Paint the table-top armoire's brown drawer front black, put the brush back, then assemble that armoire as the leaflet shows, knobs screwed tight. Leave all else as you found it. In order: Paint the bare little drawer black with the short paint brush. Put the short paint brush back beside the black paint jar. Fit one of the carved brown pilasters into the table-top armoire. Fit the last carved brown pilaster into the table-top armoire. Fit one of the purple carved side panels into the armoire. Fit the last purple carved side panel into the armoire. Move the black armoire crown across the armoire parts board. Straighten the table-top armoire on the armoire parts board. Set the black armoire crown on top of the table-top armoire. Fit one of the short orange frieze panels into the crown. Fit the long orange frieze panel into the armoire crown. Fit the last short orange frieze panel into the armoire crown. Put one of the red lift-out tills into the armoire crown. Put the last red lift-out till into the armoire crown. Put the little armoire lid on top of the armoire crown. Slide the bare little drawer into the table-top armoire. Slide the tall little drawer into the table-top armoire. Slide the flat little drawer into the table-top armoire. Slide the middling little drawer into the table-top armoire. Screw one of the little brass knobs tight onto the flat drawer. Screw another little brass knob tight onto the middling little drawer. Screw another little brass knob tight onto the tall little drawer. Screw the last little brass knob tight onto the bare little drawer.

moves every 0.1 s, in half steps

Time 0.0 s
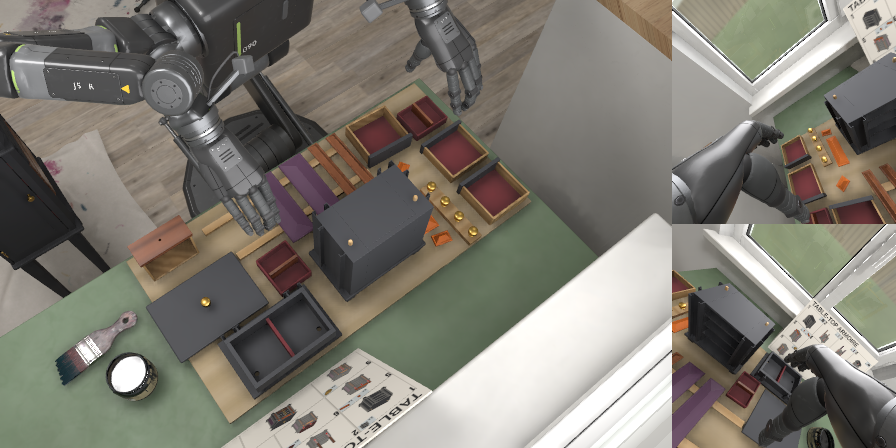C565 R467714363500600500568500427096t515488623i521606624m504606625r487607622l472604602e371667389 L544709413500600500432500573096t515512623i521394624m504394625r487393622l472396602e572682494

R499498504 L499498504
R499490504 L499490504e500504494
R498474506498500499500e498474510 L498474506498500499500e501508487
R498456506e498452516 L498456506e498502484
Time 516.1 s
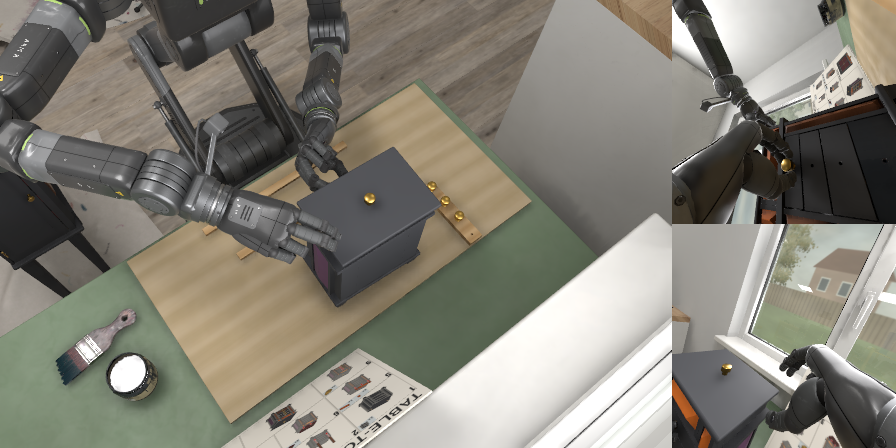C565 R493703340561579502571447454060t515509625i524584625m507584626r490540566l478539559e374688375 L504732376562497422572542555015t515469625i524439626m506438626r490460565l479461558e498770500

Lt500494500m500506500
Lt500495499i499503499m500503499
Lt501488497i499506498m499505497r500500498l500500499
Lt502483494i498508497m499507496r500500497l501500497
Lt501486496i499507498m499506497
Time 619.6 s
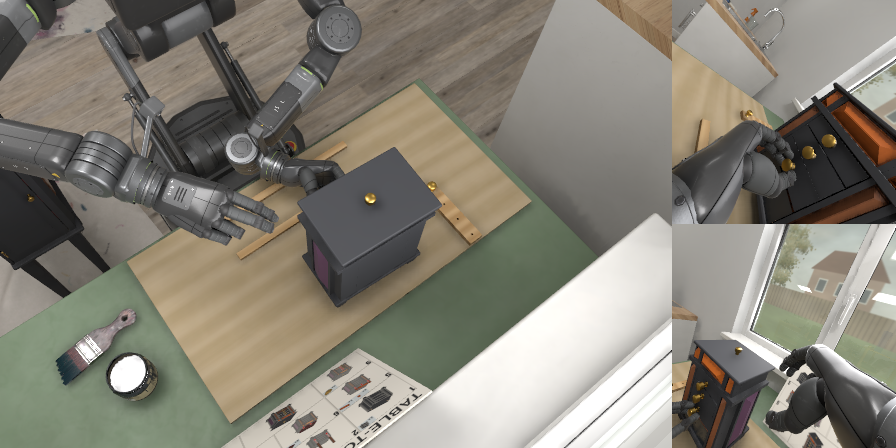C565 R470703347561579502571447454060t515509625i524584625m507584626r490540566l478539559e351688382 L504751376548500412413486452014t515469625i524439625m506440625r490458557l478459551e501735467

L500498503439500590500t501501500m500498500
L498498503441500591500i500499500m500498500
L499498502441500591500t500501500m500499500
L499498502439500590500
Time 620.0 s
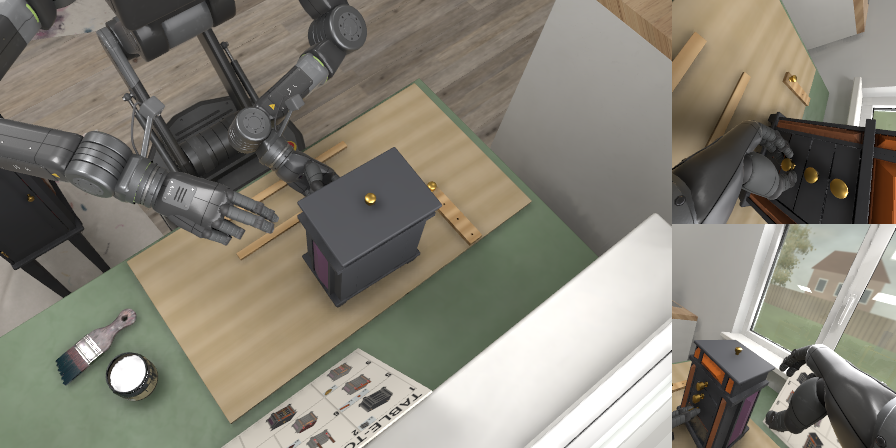C565 R470703347561579502571447454060t515509625i524584625m507584626r490540566l478539559e351688382 L504751376551495414447420473017t515470625i524437625m506437625r490458557l478459551e503741474

L500498503441500588500m500499500r500500503l500501504
L500498503441500588500r500501504l500501503
L499498502441500588500i499499500r500503504l501502504
L498498503441500588500r500501505l501501504e488550562
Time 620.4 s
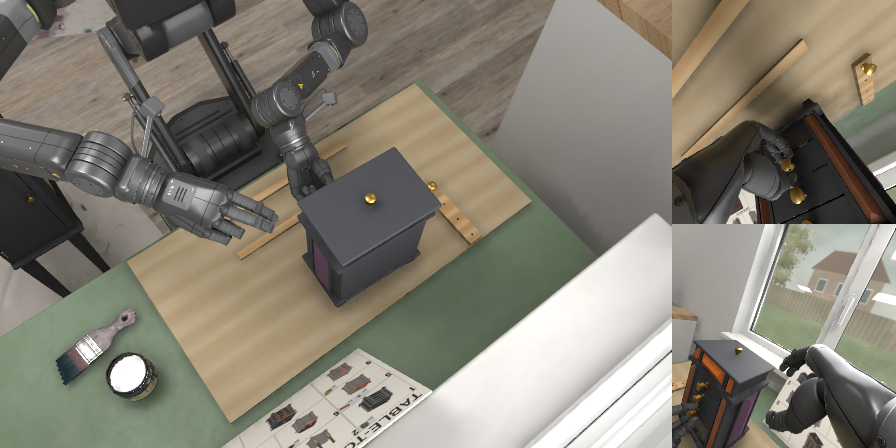C565 R470703347561579502571447454060t515509625i524584625m507584626r490540566l478539559e351688382 L504750376555494417508401513018t515470624i524437625m506437625r490459560l478460555e504750485

L499498504441500588500r500500505l501501504e500540563
L500498503441500588500l500500504e514526561
L499498502441500588500r500500502l500500502e505524559
L499498502441502588500r500500501
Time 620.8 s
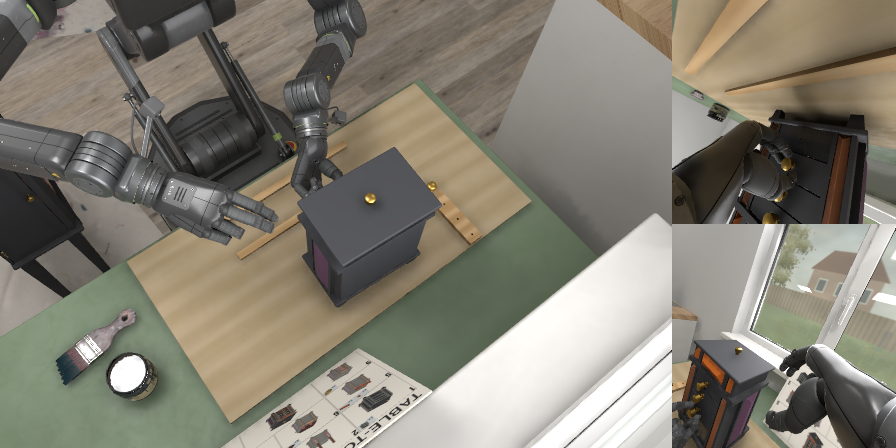C565 R470703347561579502571447454060t515509625i524584625m507584626r490540566l478539559e351688382 L504750376560497420563440549019t515470624i523436625m506437625r490459565l478461559e504757497

L498498503444502580500
L500500503464500551500r500500501
L499500502485500519500
hold
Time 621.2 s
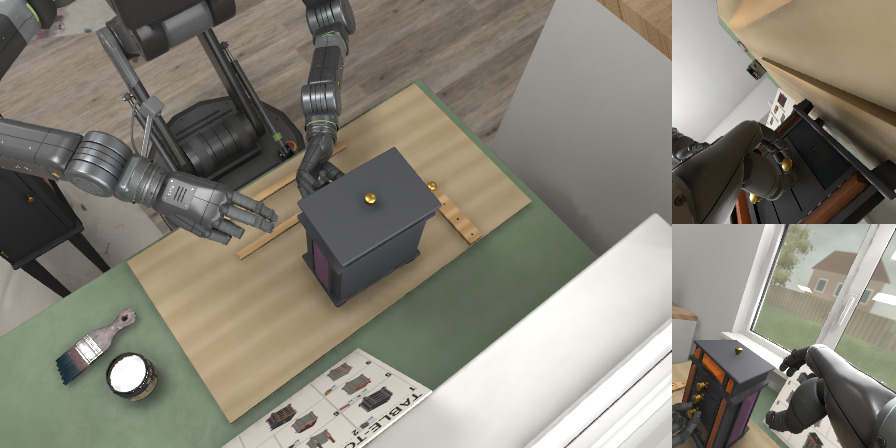C565 R470703347561579502571447454060t515509625i524584625m507584626r490540566l478539559e351688382 L504750376560500420579483559019t515470624i523436625m506437625r490460566l478461559e499762504

hold
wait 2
L500498503t500498500i500502500m500502500
Lt500495500i500505500m500504500
hold
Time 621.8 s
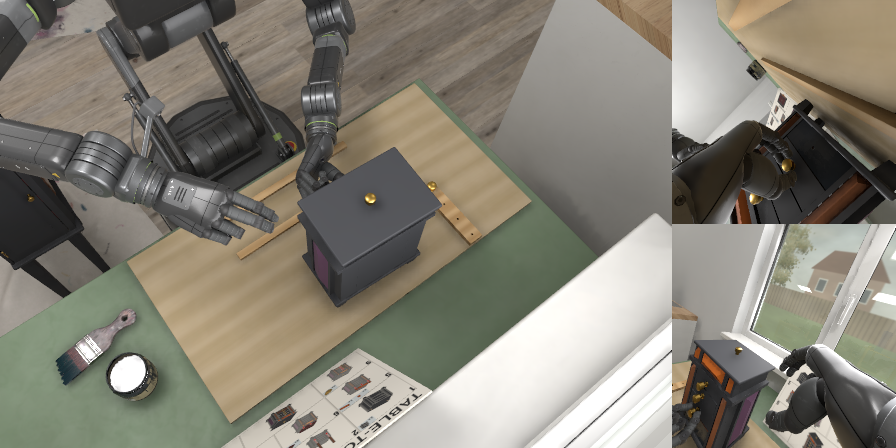C565 R470703347561579502571447454060t515509625i524584625m507584626r490540566l478539559e351688382 L504750376560499420579482559016t515469624i523438625m506438625r490460566l479461559e499762504

Lt500501500i500505500m501504500
Lt500501500i500500499m501504500
Lt500498499i500502499m501500500
Lt501490498i500504499m500501499r500500499
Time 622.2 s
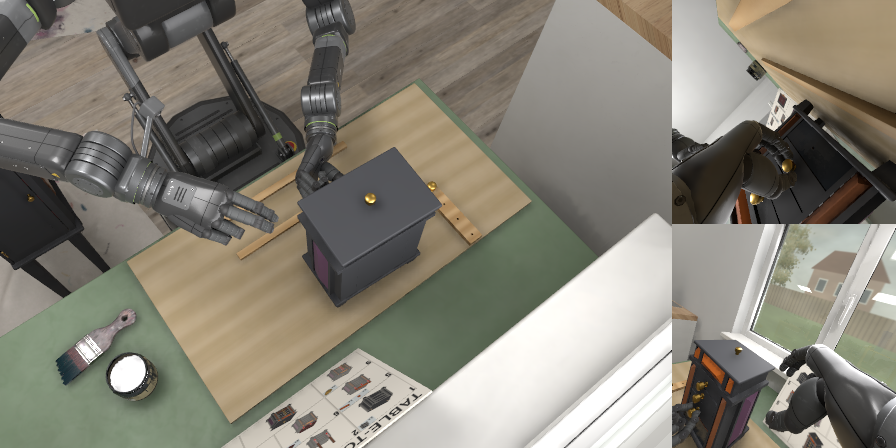C565 R470703347561579502571447453060t515509625i524584625m507584626r490540566l478539559e351688382 L504750376560499420579482559014t515470625i524439625m507441625r490460566l479461559e499762504

Lt501485496i499506499m499503498r500500497l501500497
L500498503504500495500t501485496m499505498
L499500502524500465500t501487496i499507498r500500497
L499500502545500431500r500500497l501500497e537468465
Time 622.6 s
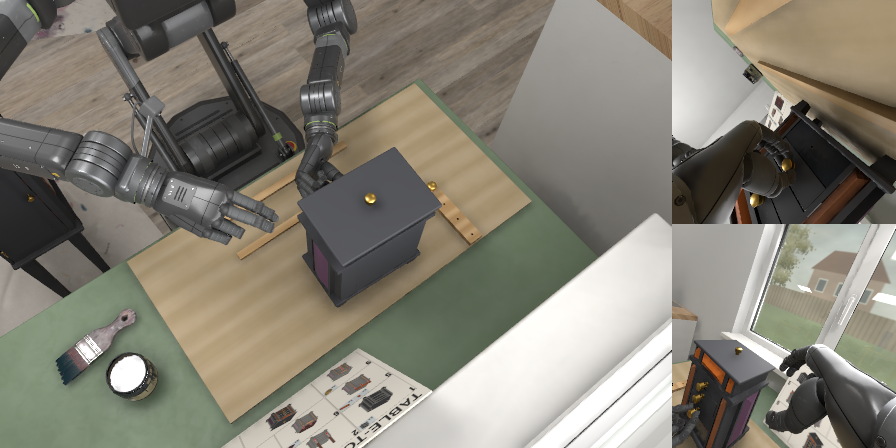C565 R470703347561579502571447454060t515509625i524584625m507584626r490540566l478539559e351688382 L504750376560499420576471558011t515467624i524440626m506441625r490460563l479461557e501761502

L502500501557500412500t501487496m500505498
L503498502561500410500t502485495i498508497m500506497r500500497e539450439
L503498502561500410500t502483494i498509497r500499497l500500498
L503498502559500412500t502482494m500507497l500500498
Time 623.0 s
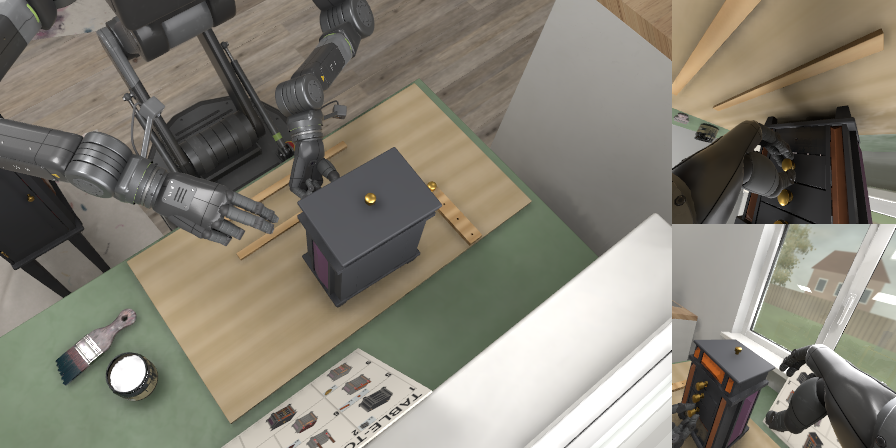C565 R470703347561579502571447453060t515509625i524584625m507584626r490540566l478539559e351688382 L504751376557494418537413532011t515467624i524441625m506442625r490460560l479461554e509751491

L502498504561500410500r500499497
L502498504561500410500l500499498
L503496502561500410500
L503496502559498412500e478458440
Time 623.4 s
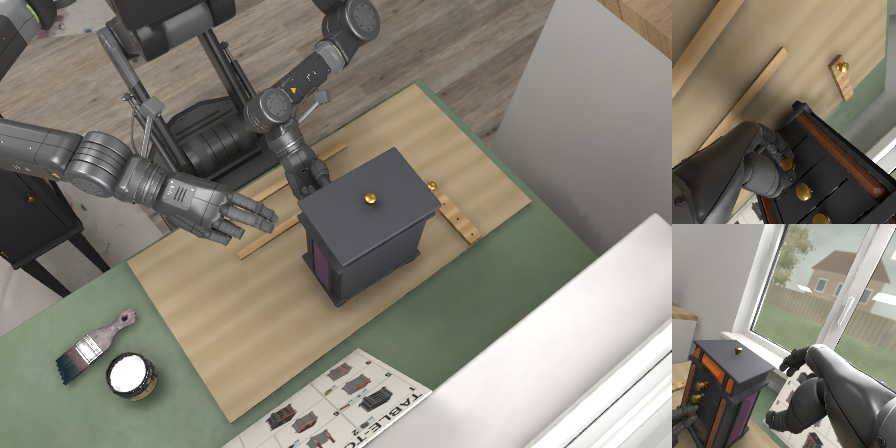C565 R470703347561579502571447453060t515509625i524584625m507584626r490540566l478539559e351688382 L504751376552494415474404491011t515466624i524440626m507441625r490459557l479460552e509740477

L503496502558498411500m499507497r500499499l500499499
L502496504557500412500
L503496502559500412500
L502496501559500412500t503483494r499499499l500499500
